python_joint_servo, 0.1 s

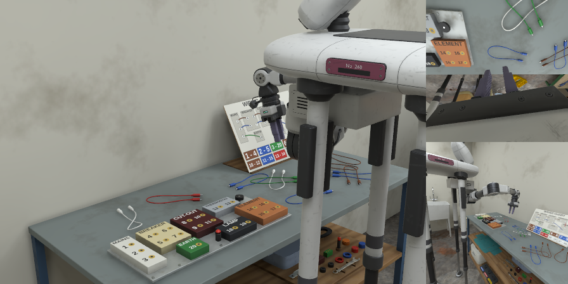R joints 87 108 -91 104 108 -101 0, 590 -287 226, -27 -7 -96, 27 -96 -1, 26. Torso joints 667. Base. Camera -571 1093 772, 71 -64 -30, -68 -74 -2
arm.servo_j([1.513, 1.891, -1.580, 1.807, 1.889, -1.766, 0.004])
arm.gripper.move(0.026)
torso.move(0.667)
base.move(0.000, 0.000, 0.000)

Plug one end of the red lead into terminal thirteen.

arm.servo_j([1.327, 1.868, -1.655, 1.765, 1.878, -1.786, 0.043])
